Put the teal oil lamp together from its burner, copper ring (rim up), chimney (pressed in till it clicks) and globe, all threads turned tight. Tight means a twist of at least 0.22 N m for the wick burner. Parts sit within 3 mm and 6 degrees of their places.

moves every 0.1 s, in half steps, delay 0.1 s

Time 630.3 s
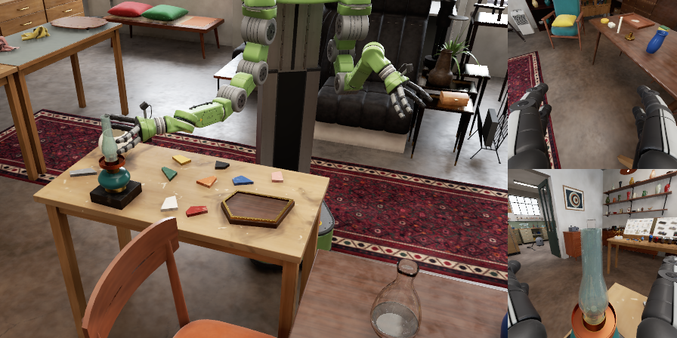C531 R384674589408500461461501592126t518399628i518601631m482601629r482399629e480678686 L648667637558557442429500430126t518574647i518426647m482426647r482574647e604681739

R531498520t500512509i500488506m500488507r500513508
R544498532t500507506m500490506r500506503
R550500543501502496500t500505504i500499500m500495503r500505504
R540514557502506491500t500500501i500499501m500499500r500500501
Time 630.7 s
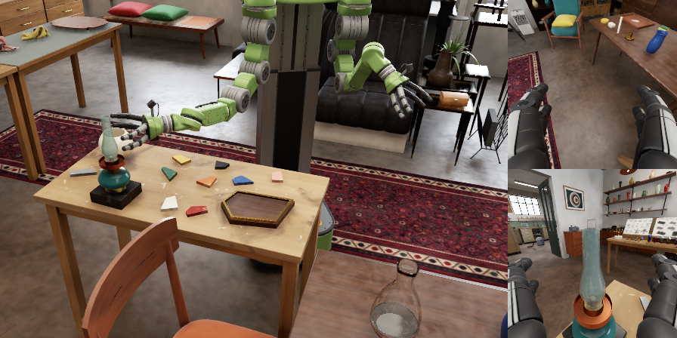C531 R393673593408502461461501592126t518410636i518589637m482590636r482410636e486681692 L648667637558557442429501430126t518574647i518426647m482426647r482574647e604681739

R521530573505512488500t500503501i500492504m500494503r500506503
R503546586506516484500t500502501i500498501m500499501r500502501
R492552595506516481500
R491556600506518478500
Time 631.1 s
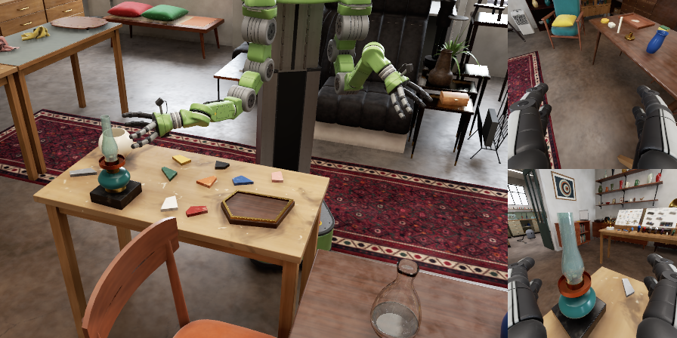C531 R395682610406513470469501595126t518412637i518587638m482588638r482413638e490684702 L648667637558557442429500430126t518574647i518426647m482426647r482574647e604681739

R492554601506518478500
R492554601506518478500
R491556600506518478500
R491556600503518479500
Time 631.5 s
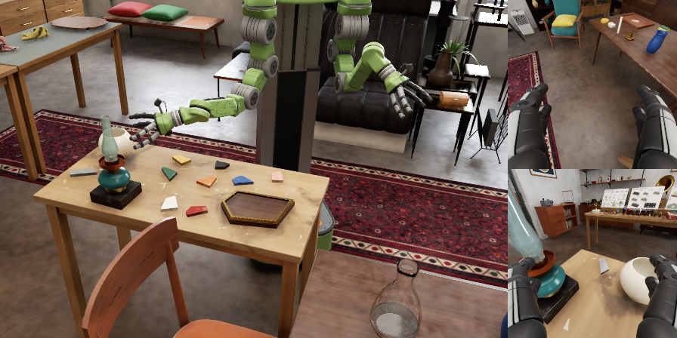C531 R393693630406529482481500598126t518412637i518588638m482588638r482412638e494686711 L648667637558557442429500430126t518574647i518426647m482426647r482574647e604681738

R491556600503518479500
R491556600503518479500
R492552592503518479500
R492540574502514483500
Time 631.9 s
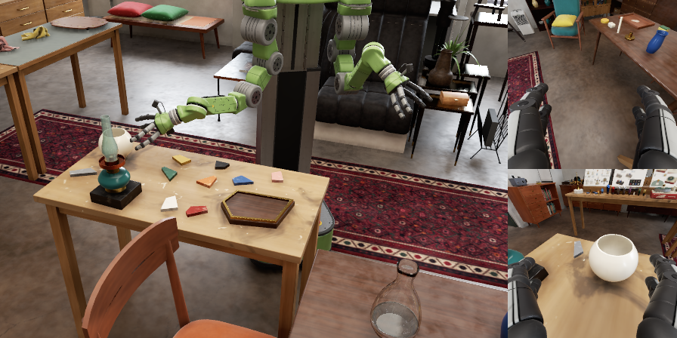C531 R391705651410543494494500600126t518412637i518588638m482588638r482412638e496687719 L648667637558557442429500430126t518574647i518426647m482426647r482574647e604681738

R496530553501510487500
R499516531
R499506516
hold
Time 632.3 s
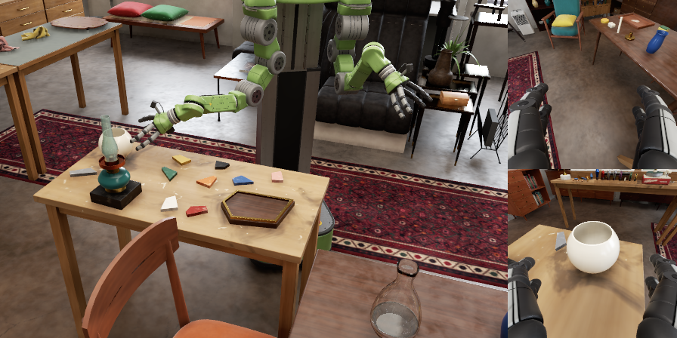C531 R391709658412548498498500600126t518412637i518588638m482588638r482412638e497687721 L648667637558557442429500430126t518574647i518426647m482426647r482574647e604681738

hold
hold
hold
R500504506
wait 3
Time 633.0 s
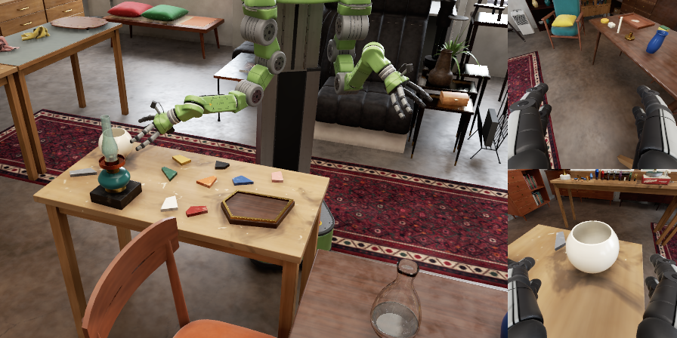C531 R391709658412548498498500600126t518412637i518588638m482588638r482412638e497687721 L648667637558557442429500430126t518574647i518426647m482426647r482574647e604681738

R486510506i500499501m500499501
R471518506t500503502i500493504m500493504r500506504
R453528504t500501501i500499501m500498501r500501501
R441536503t500502501i500496502m500495502r500504502
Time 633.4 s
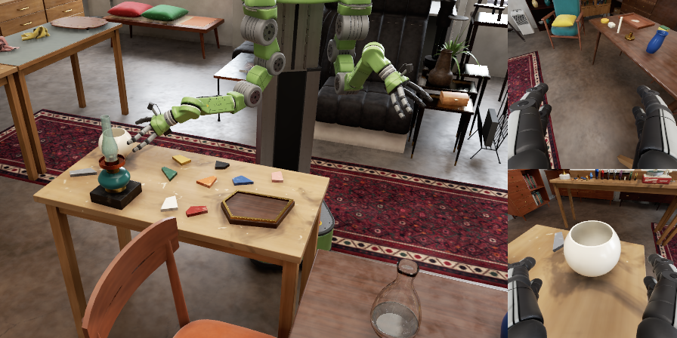C531 R385712658412548499498500600126t518414639i518584640m482584640r482415640e494687718 L648667637558557442429500430126t518574647i518426647m482426647r482574647e604681738

R435540503t500500501i500502499m500502499r500498499
R437536505499500499500
R449528505r500498499
R462520506t500500499
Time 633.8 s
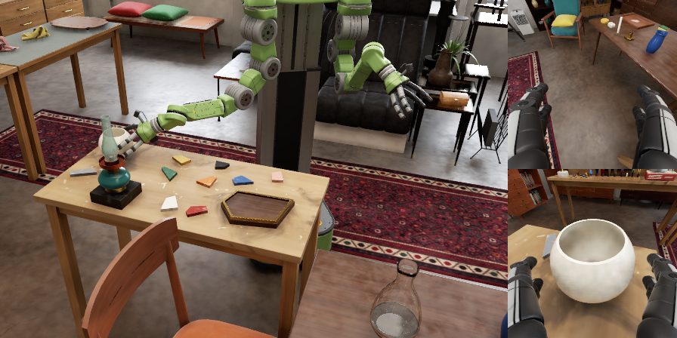C531 R371720657413548499499500600126t518414640i518586639m482586639r482414639e485687713 L648667637558557442429500430126t518574647i518426647m482426647r482574647e604681738

R480512504500500500500
R493504505
hold
hold
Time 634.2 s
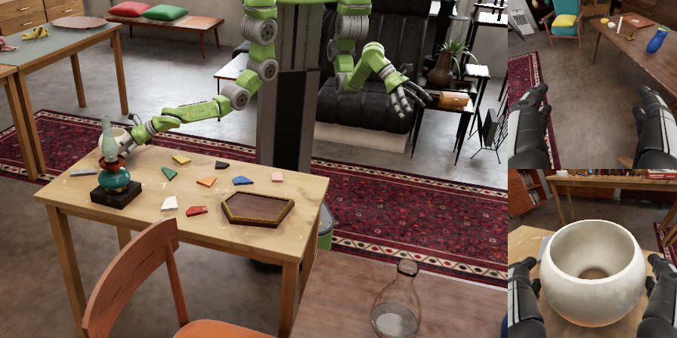C531 R369721657412548499499500600126t518414638i518586639m482586639r482414639e483687712 L648667637558557442429500430126t518574647i518426647m482426647r482574647e604681738

hold
Rt500504503i500494504m500495504r500505504
R502502507t500509507i500489507m500489507r500511507
Rt500510507i500488507m500488507r500512507
Rt500510505i500488504m500487504r500513504
Rt500508502i500487502m500488502r500512502
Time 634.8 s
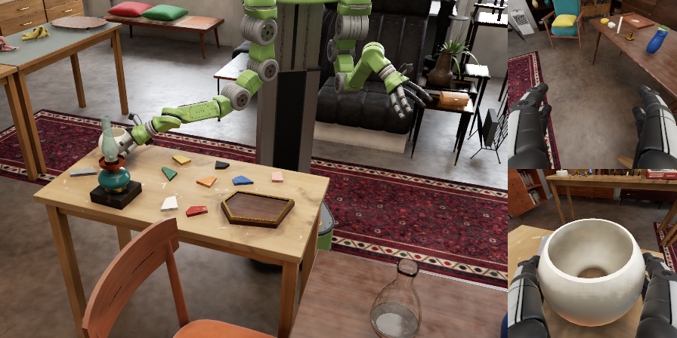C531 R369721658412548499499500600126t518423645i518576646m482576645r482424645e483687712 L648667637558557442429500430126t518574647i518426647m482426647r482574647e604681738

Rt500495497i500489500m500489500r500511500
Rt500496498i500496501m500496501r500504501
Rt500505502i500488504m500489504r500511504
Rt500516505i500476506m500479505r500524505
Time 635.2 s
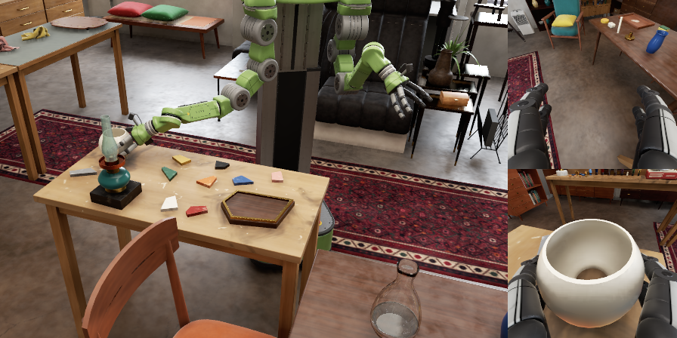C531 R369721658412548499499500600126t518423644i518568646m482565647r482433646e483687712 L648667637558557442429500430126t518574647i518426647m482426647r482574647e604681738

Rt500517505i500471505m500475503r500528504
Rt500513503i500471504m500477502r500528503
R500500506
R502488504
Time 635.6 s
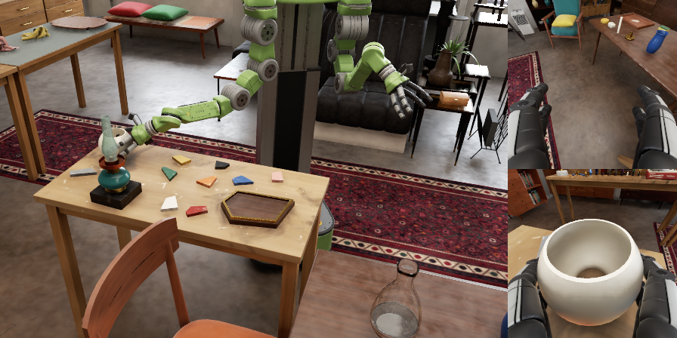C531 R369721657413548499499500600121t518429646i518566648m482560649r482435648e483687712 L648667637558557442429500430126t518574647i518426647m482426647r482574647e604681738

R502470504
R500444503500498500500
R501426501500496500500
R504412496500494500500
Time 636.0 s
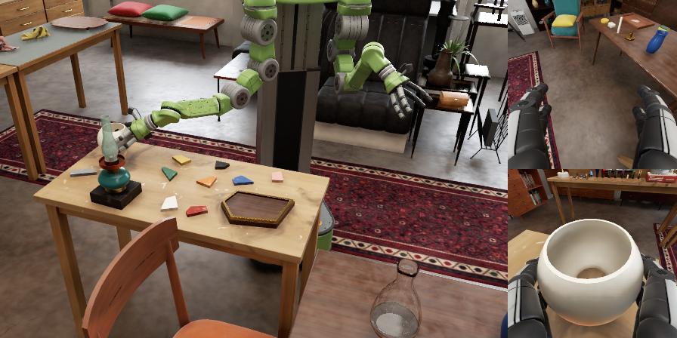C531 R369711657413549498497500600121t518429646i518566648m482560649r482435648e483685712 L648667637558557442429501430126t518574647i518426647m482426647r482574647e604681738

R505404491500490500500
R505398486500488500500
R506394484499486499500
R505388483499484499500
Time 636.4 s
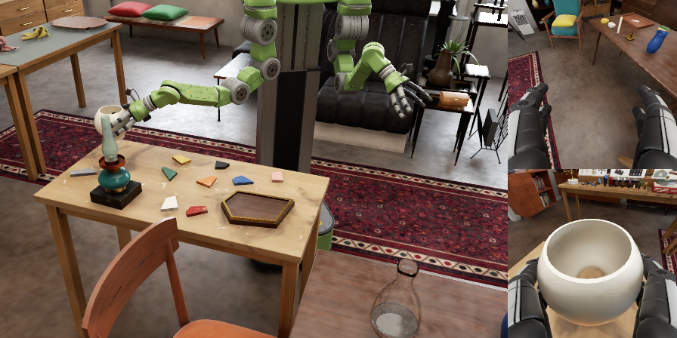C531 R370690653413549490489500599121t518429646i518566648m482560649r482435648e482679711 L648667637558557442429501430126t518574647i518426647m482426647r482574647e604681738

R506390484500484500500
R506392484500486500500
R505392486500486500500
R503392484499486501500
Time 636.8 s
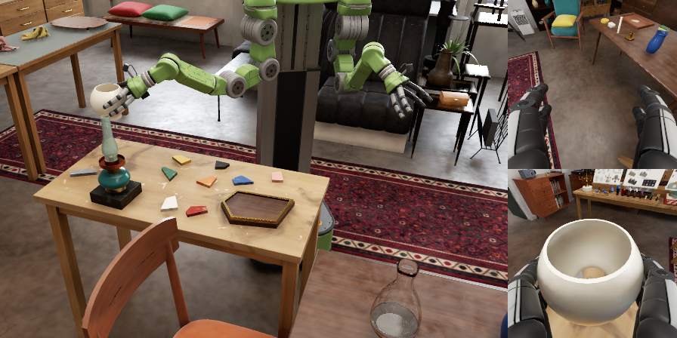C531 R371666648415549481477499597121t518429646i518566648m482560649r482435648e478670709 L648667637558557442429500430126t518574647i518426647m482426647r482574647e604681738

R505394483499486499500
R507398480499486499500
R509410473499484499500
R512438454499484501500
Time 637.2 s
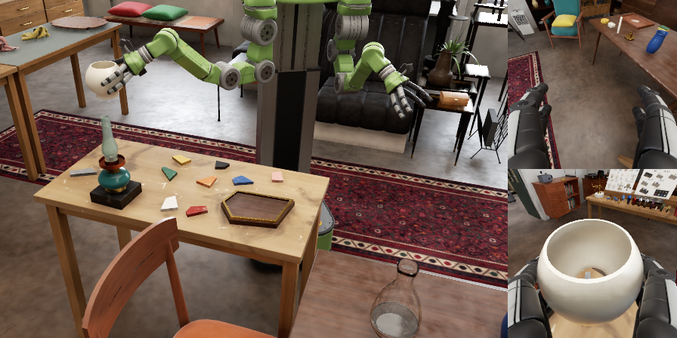C531 R372644642418549471467500594121t518429646i518566648m482560649r482435648e472659704 L648667637558557442429500430126t518574647i518426647m482426647r482574647e604681738

R515460436499486501500
R520486415500486500500
R523494403500486500500
R526502400499484499500
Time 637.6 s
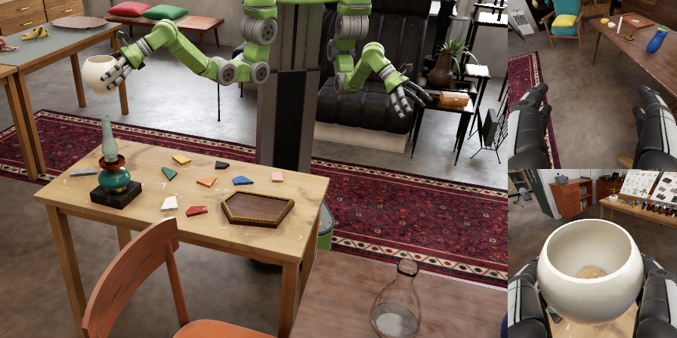C531 R376639623421549463457500590121t518429646i518566648m482560649r482435648e469654696 L648667637558557442429500430126t518574647i518426647m482426647r482574647e604681738

R526500400497484500500
R526496400499484501500
R525492404499486501500
R523494418497486500500
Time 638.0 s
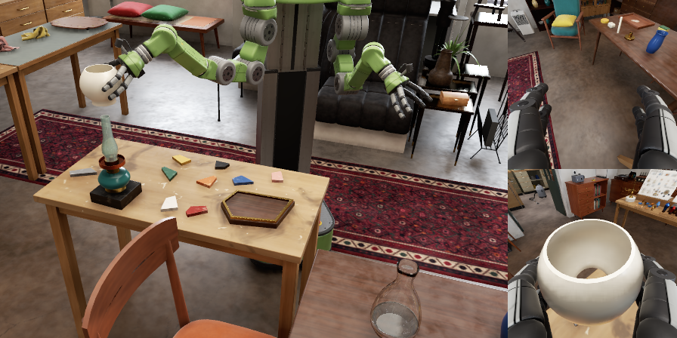C531 R381638600426549454448500585121t518429646i518566648m482560649r482435648e468648686 L648667637558557442429500430126t518574647i518426647m482426647r482574647e604681739

R518500435497488500500
R514514461
R506528484500496500500
R503526500500498500500
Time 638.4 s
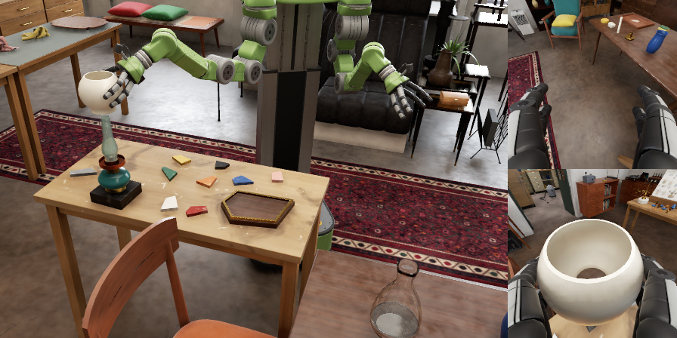C531 R384641589429549450443500582121t518429646i518566648m482560649r482435648e468647681 L648667637558557442429500430126t518574647i518426647m482426647r482574647e604681739

hold
hold
R502500507
hold
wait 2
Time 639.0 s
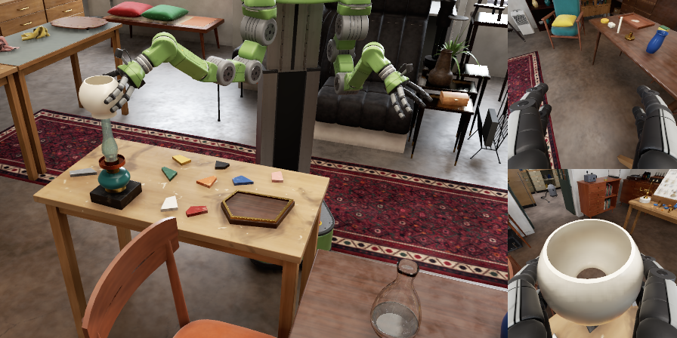C531 R384642588429549450442500582121t518429646i518566648m482560649r482435648e469648681 L648667637558557442429501430126t518574647i518426647m482426647r482574647e604681739

hold
Rr500529504
R502498510
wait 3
R502508510
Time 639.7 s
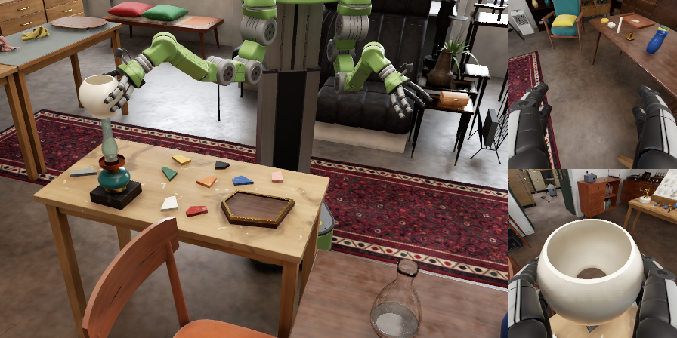C531 R384642589429549450442500582121t518429646i518566648m482560649r482435648e469648681 L648667637558557442429500430126t518574647i518426647m482426647r482574647e604681739

R501520511
R501540511e504504474
R500558508e507512477
R502572507
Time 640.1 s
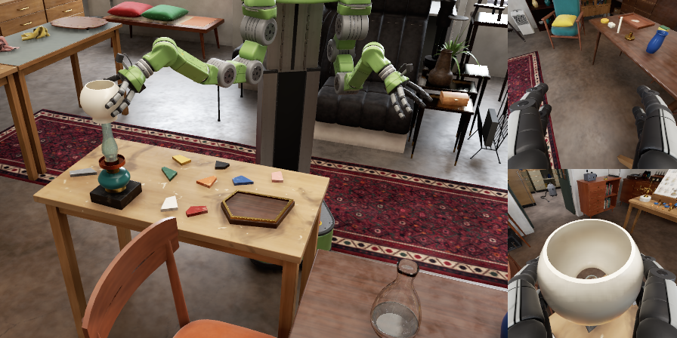C531 R384650589429549450442500582121t518429646i518566648m482560649r482435648e470652683 L648667637558557442429500430126t518574647i518426647m482426647r482574647e604680739

R502580507
R502580507
R502582507
R503580508
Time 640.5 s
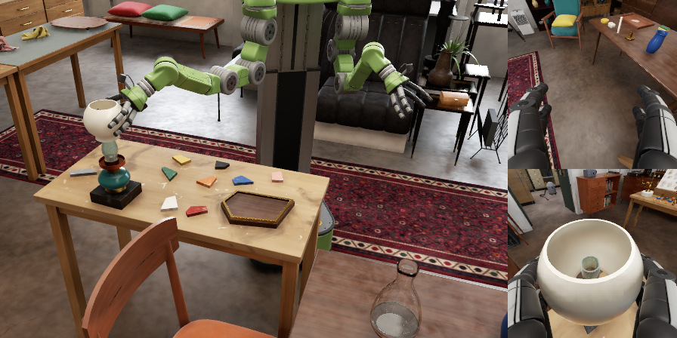C531 R384667589429549450442500582121t518429646i518566648m482560649r482435648e472660686 L648667637558557442429501430126t518574647i518426647m482426647r482574647e604681739

R503580508
R502562507
R500546508
R500528508
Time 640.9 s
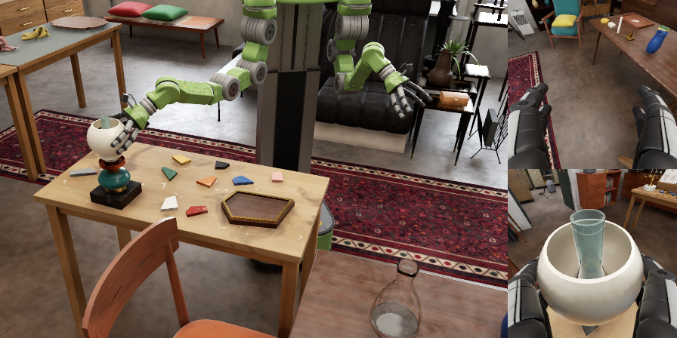C531 R384681589429549450442500582121t518429646i518566648m482560649r482435648e473667687 L648667637558557442429500430126t518574647i518426647m482426647r482574647e604681739

R502522510
R503516508
R503514508
R502508507
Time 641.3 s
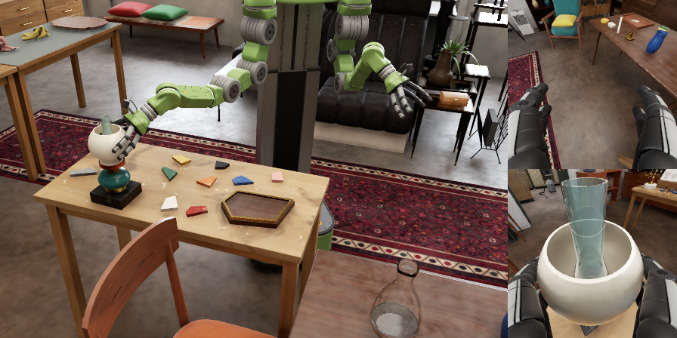C531 R384685589429549450442500582121t518429646i518566648m482560649r482435648e474668688 L648667637558557442429500430126t518574647i518426647m482426647r482574647e604681739

hold
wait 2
R500502508
R500506508
R502510507
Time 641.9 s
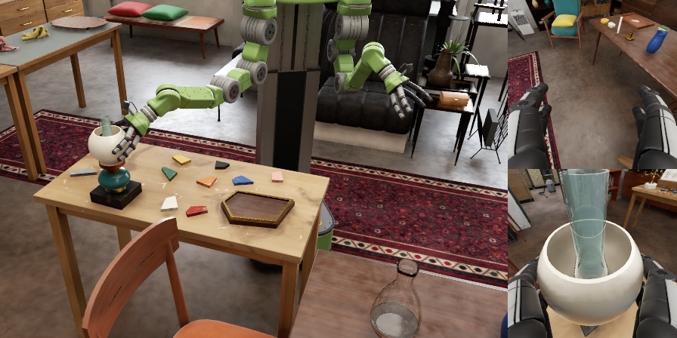C531 R384685589429549450442500582121t518429646i518566648m482560649r482435648e474668688 L648667637558557442429500430126t518574647i518426647m482426647r482574647e604681739

R503510508
hold
Rt499513504i501473504m501478502r501528503
hold
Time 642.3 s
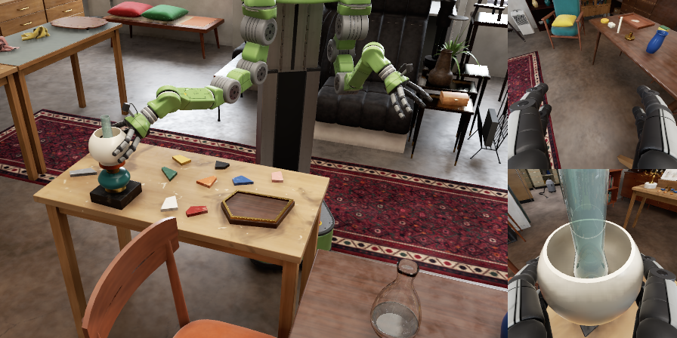C531 R384687589429549450442500582121t518429646i518566648m482560649r482435648e474669688 L648667637558557442429500430126t518574647i518426647m482426647r482574647e604681739

hold
Rt500506502i500486503m500489502r500514503
Rt501500500i500499500m500499500r500500501
Rt500499500i500501500m500501500r500499500
R500502506t500499500i500501500m500501500r500499500
Rt500499500i500501501m500502501r500499500
Rt500498500i500501501m500502501r500498501
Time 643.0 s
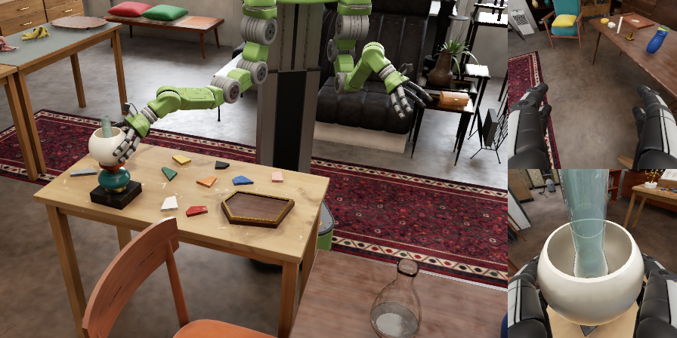C531 R384687589429549450442500582126t519426646i518570647m482563649r482433648e474669688 L648667637558557442429500430126t518574647i518426647m482426647r482574647e604681739

Rt500493497i500508497m500511497r500490497
Rt500489495i500516492m500517493r500485493
Rt500488492i500518489m500520489r500483490
R502498510t500492495i500511493
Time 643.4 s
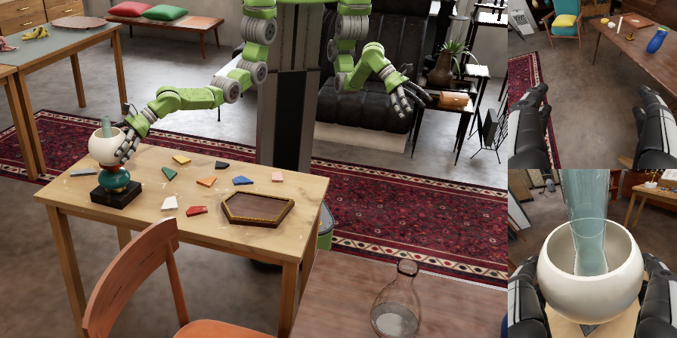C531 R384687589429549450442500582126t519415641i518584641m482579644r482419642e474669688 L648667637558557442429500430126t518574647i518426647m482426647r482574647e604681739

R511494515m500509495
R522488520t500500499
R540476533t500501500m500502499
R555466544
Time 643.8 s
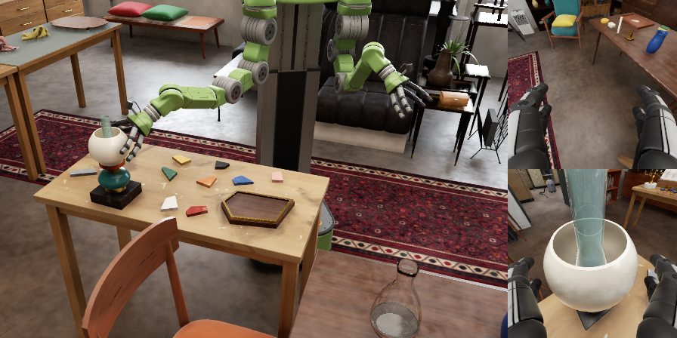C531 R389684592429548449442500582126t519412638i518588638m482588638r482412638e477671691 L648667637558557442429501430126t518574647i518426647m482426647r482574647e604681739

R565460551
R566456552
R566458552
R559462548
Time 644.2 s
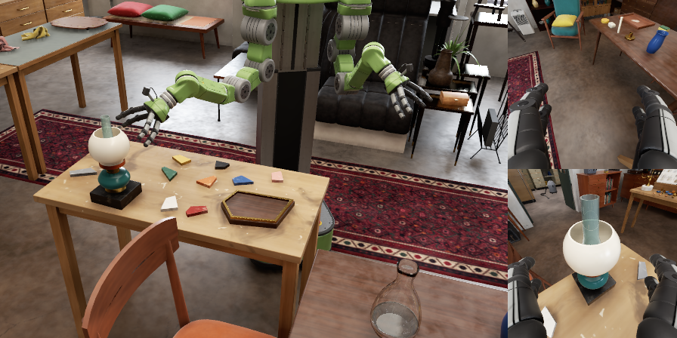C531 R403674602429548449442500582126t519412638i518588638m482588638r482412638e486673700 L648667637558557442429500430126t518574647i518426647m482426647r482574647e604681739

R544474537
R528484525
R514494515
R505500510
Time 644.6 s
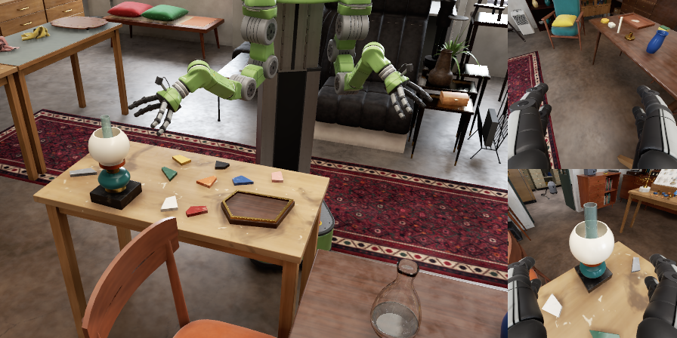C531 R409670607429548450442500582126t519412638i518588638m482588638r482412638e490673704 L648667637558557442429500430126t518574647i518426647m482426647r482574647e604681739

hold
hold
hold
hold
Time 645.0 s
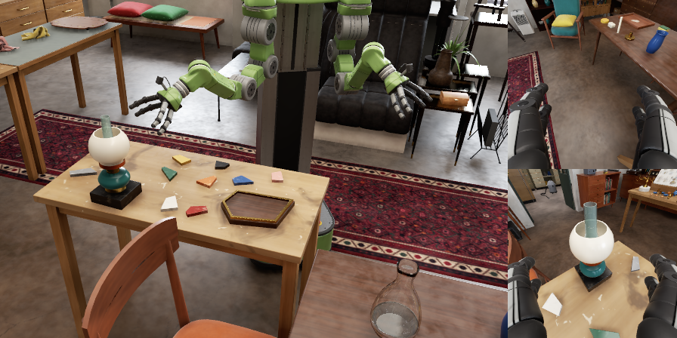C531 R410670607429549450442500582126t519412638i518588638m482588638r482412638e490673704 L648667637558557442429500430126t518574647i518426647m482426647r482574647e604681739

R500502506
hold
hold
hold
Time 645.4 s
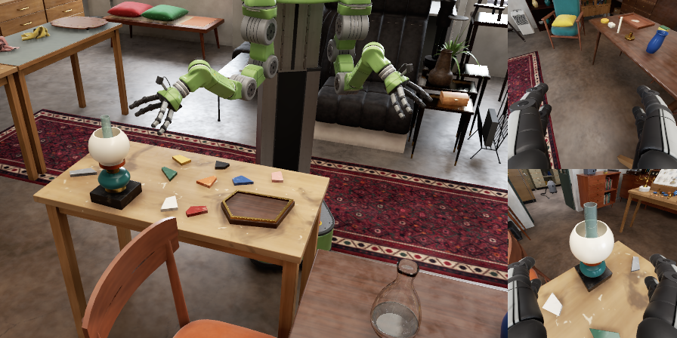C531 R410670607429549450442500582126t519412638i518588638m482588638r482412638e490673704 L648667637558557442429500430126t518574647i518426647m482426647r482574647e604681739

done
